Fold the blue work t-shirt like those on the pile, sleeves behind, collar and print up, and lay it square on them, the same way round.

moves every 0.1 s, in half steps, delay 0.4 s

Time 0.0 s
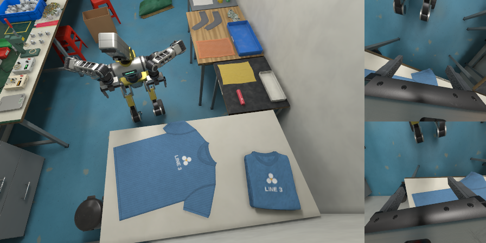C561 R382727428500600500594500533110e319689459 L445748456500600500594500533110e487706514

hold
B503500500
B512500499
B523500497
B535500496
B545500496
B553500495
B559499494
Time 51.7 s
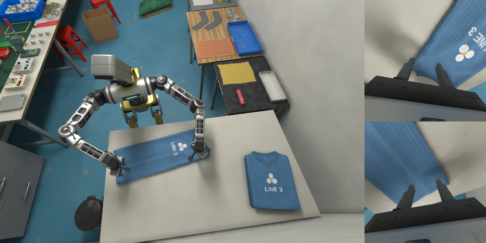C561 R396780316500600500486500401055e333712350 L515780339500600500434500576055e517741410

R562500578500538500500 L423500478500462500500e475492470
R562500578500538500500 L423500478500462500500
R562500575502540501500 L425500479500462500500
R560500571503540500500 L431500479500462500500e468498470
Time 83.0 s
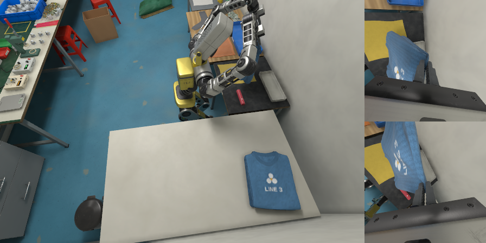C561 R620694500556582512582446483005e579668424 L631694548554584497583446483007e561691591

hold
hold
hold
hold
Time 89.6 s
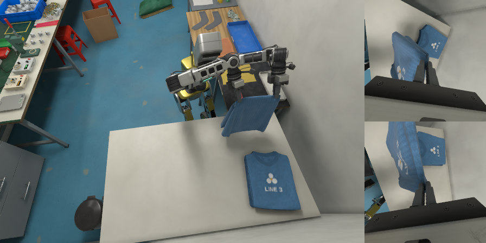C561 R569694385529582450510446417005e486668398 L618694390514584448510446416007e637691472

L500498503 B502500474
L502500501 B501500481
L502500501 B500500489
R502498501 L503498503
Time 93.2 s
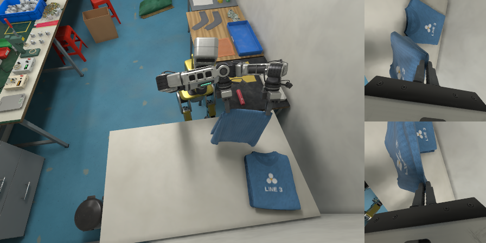C561 R553694370519582446495446416005e473668399 L602694366504584446494446416007e636691441

hold
R503502500498502499500 L503500497498502499500
R507502498498504496500 L507500495497504497500
R511502496495504496500 L512500492496504499500
R515502495493504496500 L515502489493504499500
R520504496491502495500 L520504486493504499500
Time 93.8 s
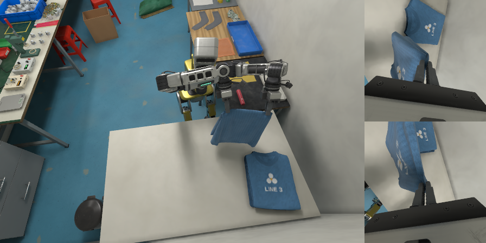C561 R553694370519582446494446416005e473668399 L602694366504584446494446416007e636692441

R524504494491502495500 L522504484490506499500
R525504493490502496500 L524502481489506498500
R527504494488502495500 L524504481489506498500
R528504492488502495500 L524504481489506501500
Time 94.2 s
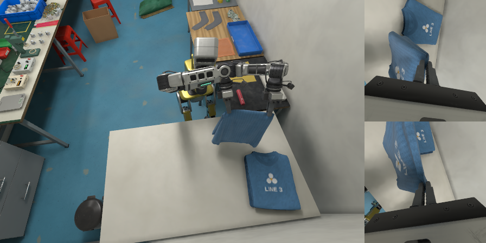C561 R556694369520579442491443419005e475667400 L605694364503582443491443418007e638694442

R526502491488502495500 L526504480489506501500
R528504492487502497500 L526504480489504501500
R525504493487504497500 L524504481487504499500
R527504494487502497500 L524504481487506499500
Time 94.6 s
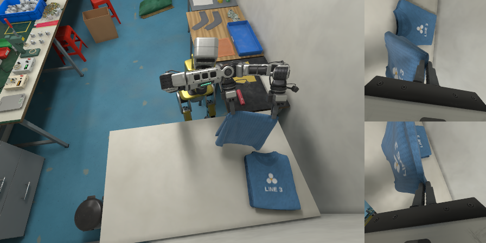C561 R562695367522574436488437423005e479667400 L610695359501577436487437423007e641697444

R528504492487502497500 L526506480489506501500
R526504491489502498500 L526504480489506501500
R526504491490502496500 L524504481489506501500
R526504491489502498500 L524504481489504501500
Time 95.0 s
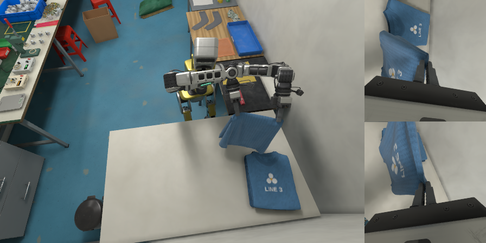C561 R567696366522568430485431429005e483667401 L615696356498572431485431429007e643700445

R527504494489502498500 L526504480489504501500
R527502494489502498500 L524504481489504501500
R525502493489500498500 L522504484489504501500
R521504494490500499500 L519502485492504501500
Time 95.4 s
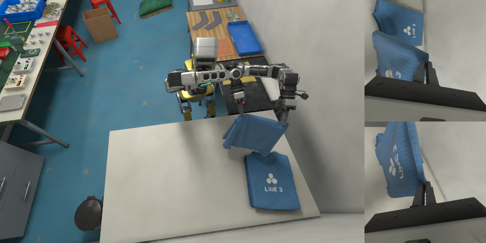C561 R573697364522560423482425436005e490667403 L621697351494565425482425436007e645705447

R517502496491500498500 L516502488493504502500
R513502498493500499500 L511502491494502500500
R508500497 L507502495494502500500
R504500498 L503500497
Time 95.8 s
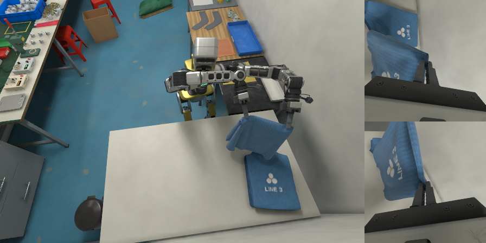C561 R579698362522554418481420443005e495668404 L626698347491559420481420443007e647708447

hold
hold
hold
hold
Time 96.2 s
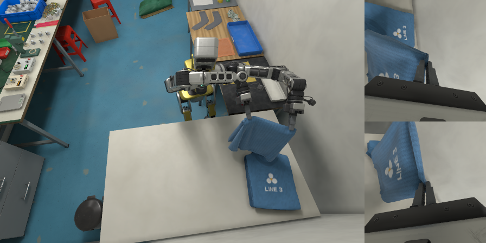C561 R581699361522550416481418446005e497668405 L628699345490556418481418446007e647709448

hold
L500498500
R500498500e502506510 Le497500497
Re501514511 Le494506495
Re501522508 Le492510491
Re502524507 L500496500500500500500e491512489
Re502528507 L500498500e489514488
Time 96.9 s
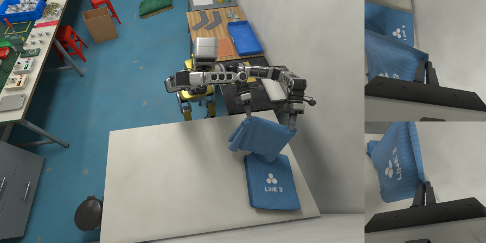C561 R582699361522550417481418446005e497668405 L628699345489556418481418446007e647709448

Re503532508 Le486516488
Re505536510 Le485518487
Re506538511 Le483518486
Re506536511 Le482516487
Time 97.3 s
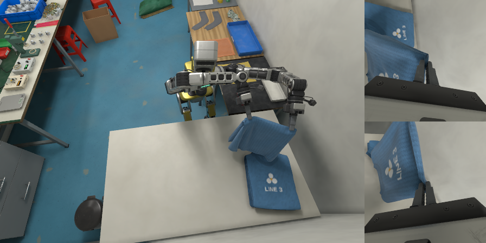C561 R582699361522551417481418445005e497674407 L628699345489557418481418446007e645712446

Re506536511 Le482514487
Re508534509 L500500500e484514488
Re508532509 Le482514490
Re508530509 Le484510491
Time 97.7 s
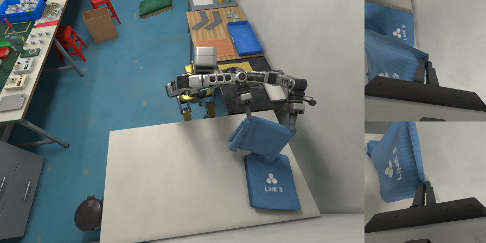C561 R582699361522551417481418445005e498682409 L628699345489557418481418446007e641716443

R500500500497502500500e509526508 L500500500e485508492
Re506518505 Le490508494
hold
Re500506503 Le496502499
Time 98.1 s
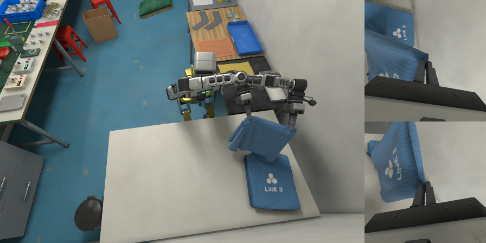C561 R582699361522551417481418445005e499688410 L628699345489557418481418446007e638718441

hold
hold
hold
hold
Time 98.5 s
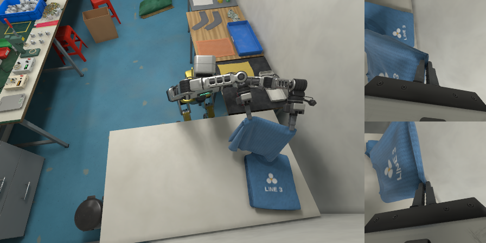C561 R582699361521550416481418446005e501692412 L628698345489556418481418446007e636720440

hold
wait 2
R497498500 L498498499
R496494499 L497496497497500500500
R494490498497500500500 L494490495494500500500
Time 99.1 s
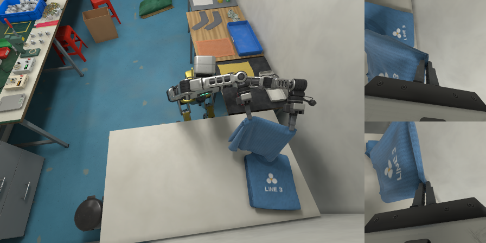C561 R582699361521550416481418446005e501692412 L628699345489556418481418446007e636720440

R493488496496500502500 L492488493
R491486495495502503500 L488484489494502500500
R488482492494502500500 L486482488493502502500
R488480492493502502500 L486480488493502502500
R487478491493502502500 L486478488493502502500
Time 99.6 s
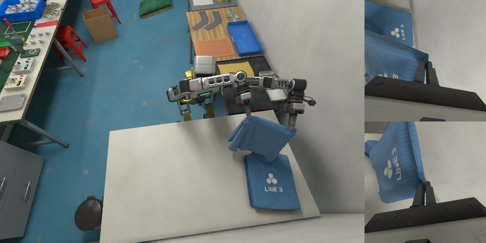C561 R581697361521549415481417447005e501692412 L627697344489555417481417448007e636720440

R487480494493502502500 L486478488492500501500
R487482494493502502500e495500496 L488482487493500502500
R490484494494502500500e498504493 L488484489494502500500
R492488493494502500500e498504493 L491486492494502500500
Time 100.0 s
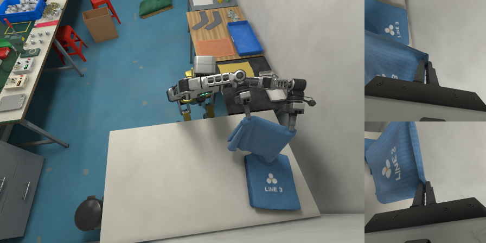C561 R578693359519546413482415451005e500691413 L624693342487551415481415451007e633718438

R494488498 L494490495
R496492499 L495494496497500500500
L497496497
hold
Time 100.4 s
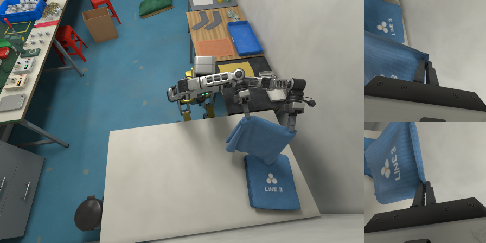C561 R576690358518542411482413455005e499691412 L622690339486547413482412455007e631717436

hold
hold
hold
R500506500e500508500 L501508498e500508500
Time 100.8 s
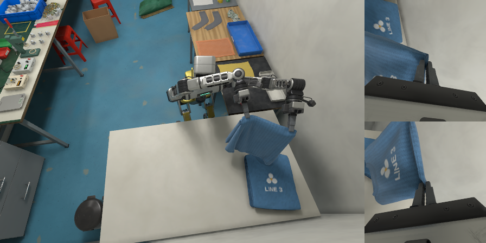C561 R575689357517541411482412456005e498692412 L621688338486546412482412457007e630717436

R500522500e500522500 L501524498e500524500
R500540500e498536499 L500540500e503538500
R500548500e498542499 L500548500e504546501
R500546500e498544499 L500546500e504546501
R500540500e500542500 L500540500e498542499
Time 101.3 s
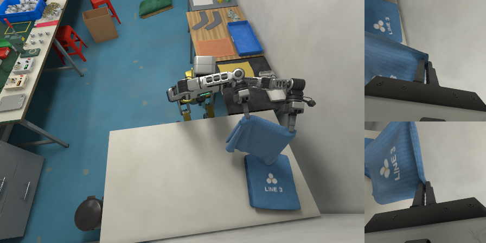C561 R575689357517541411482412456005e498692412 L621689338486546412482412457007e630717436

R500528500e503536503 L500526500e493530496
hold
hold
R499498502
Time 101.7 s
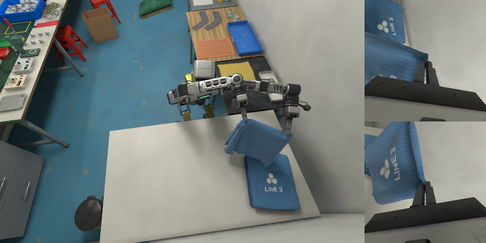C561 R575700357517541411482412456005e498703411 L621700338486546412482412457007e631729436

hold
hold
hold
hold
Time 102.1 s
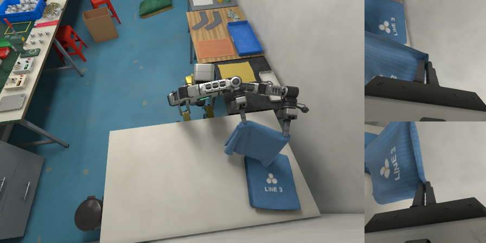C561 R575702357517541411482412456005e499705412 L621702338486546412482412457007e630730435

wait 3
R500498500
Re505510504 Le491502498
Re508518507 Le486504495
Re508518507 Le484504494
L499498502
hold
